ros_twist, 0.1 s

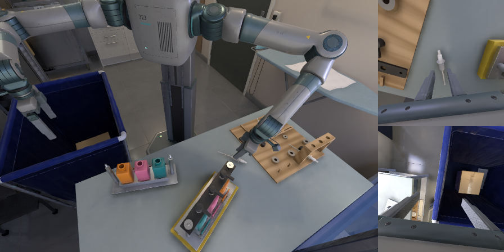R 565 -340 230, 0 0 -100, -70 -71 0, 128. L 329 480 56, -7 -26 -96, 98 -21 -2, 36. Base. Camera 865 381 789, -64 -20 -74, -30 95 1

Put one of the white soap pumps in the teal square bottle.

right_twist: {linear: {x: 0.000, y: 0.000, z: 0.000}, angular: {x: 0.00, y: 0.00, z: 0.00}}
right_gripper: {position: 0.128}
left_twist: {linear: {x: 0.019, y: 0.087, z: 0.008}, angular: {x: -0.78, y: 0.16, z: 0.02}}
left_gripper: {position: 0.036}
cmd_vel: {linear: {x: 0.000, y: 0.000}, angular: {z: 0.00}}
